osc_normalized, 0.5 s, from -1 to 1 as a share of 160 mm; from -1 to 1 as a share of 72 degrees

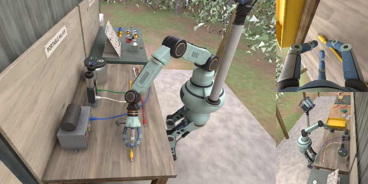R 355 592 871, -17 68 -72, 18 -69 -70, 27, tips 0 -22 146, 19 10 146, -19 10 146. Base. Camera 291 1057 1607, 10 -77 -63, -98 -20 8

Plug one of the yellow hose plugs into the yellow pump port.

[-0.002, 0.006, -0.018, 0.001, -0.002, 0.001, 0.62, 0.000, 0.000, 0.000, 0.000, 0.000, 0.000, 0.000, 0.000, 0.000, 0.000, 0.000, 0.000]
